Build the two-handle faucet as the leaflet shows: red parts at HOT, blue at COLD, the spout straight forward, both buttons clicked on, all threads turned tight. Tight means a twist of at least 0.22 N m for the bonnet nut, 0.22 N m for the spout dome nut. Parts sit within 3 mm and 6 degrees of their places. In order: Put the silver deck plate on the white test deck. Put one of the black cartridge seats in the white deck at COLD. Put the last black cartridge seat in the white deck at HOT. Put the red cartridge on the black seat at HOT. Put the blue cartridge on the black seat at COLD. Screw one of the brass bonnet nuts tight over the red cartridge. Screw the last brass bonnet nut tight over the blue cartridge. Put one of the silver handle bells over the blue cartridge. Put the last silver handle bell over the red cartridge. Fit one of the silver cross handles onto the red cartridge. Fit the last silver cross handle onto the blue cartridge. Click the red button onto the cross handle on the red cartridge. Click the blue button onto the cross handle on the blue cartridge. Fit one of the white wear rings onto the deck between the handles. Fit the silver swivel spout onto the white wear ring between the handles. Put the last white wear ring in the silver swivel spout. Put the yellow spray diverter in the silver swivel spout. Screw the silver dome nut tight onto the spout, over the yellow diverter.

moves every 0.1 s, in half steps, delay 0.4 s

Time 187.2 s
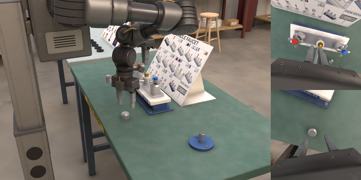C526 R484651525500600500584500446056e536558506 L506623583501600501535500406015e489529635

L481528598
L481530598
R499500501500500500500 L481536595
L482542587
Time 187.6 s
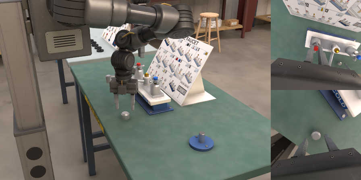C526 R483657528500600500598500482056e534561508 L502624604500600500535500406015e477528652

L484544566
L492540539
L498528515
L500512503
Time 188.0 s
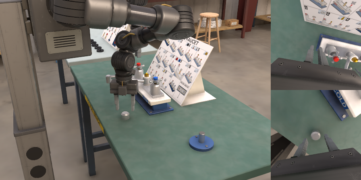C526 R483657527500600500599500483056e534561508 L498631625500600500535500406015e464533666

hold
hold
hold
R499522499
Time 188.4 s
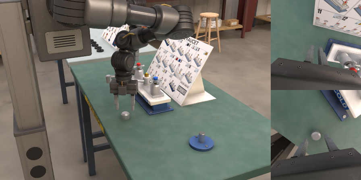C526 R483657528500600500599500483056e534561508 L496639635500600500535500406015e458538670

R499540499
R499542499
R500532500
R500518500
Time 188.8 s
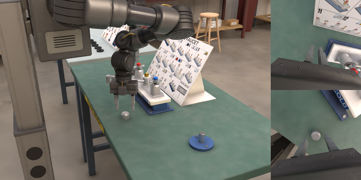C526 R483657528500600500599500483056e534561508 L496639635500600500535500406015e458538670

hold
R500500500
R500500500501500499460
R500500500500500500460
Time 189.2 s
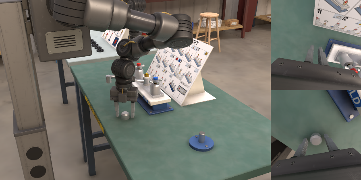C526 R483666527500600500599500483056e533569505 L496639635500600500535500406015e458538670

R499500499500500500460
R500500500500500500460
R500500500500500500490
R500500500500500500490
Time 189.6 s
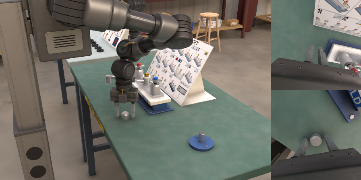C526 R483666527500600500599500483049e533569505 L496639635500600500535500406015e458538670

R500500500500500500490
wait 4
R504478507500490500500
R509454519500478500500
R523434544500452500500
R535424568500426500500
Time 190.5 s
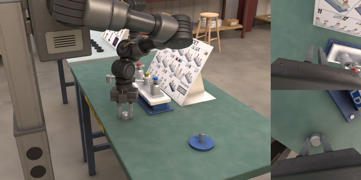C526 R483666527500600500599500483035e533569505 L496639635500600500535500406015e458538670

R544416584500412500500
R547420590500408500500e494404532
R549424593500408500500e490408531
R549424596500406500500e483414532
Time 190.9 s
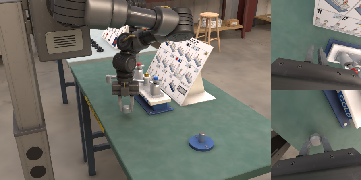C526 R485658532500600500600500501035e534561508 L496639635500600500535500406015e458538670

R549428596500406500500e479424530
R548436592500412500500e473432533 Le506494497
R541452581500426500500
R534472564501446499500
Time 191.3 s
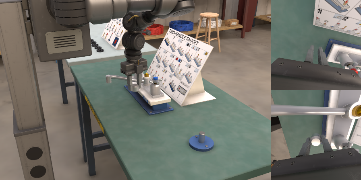C526 R495641551500600500578500563035e533541515 L496639635500600500535500406015e458538670

R521500538501470499500
R510514518
R503514503501498501500
hold
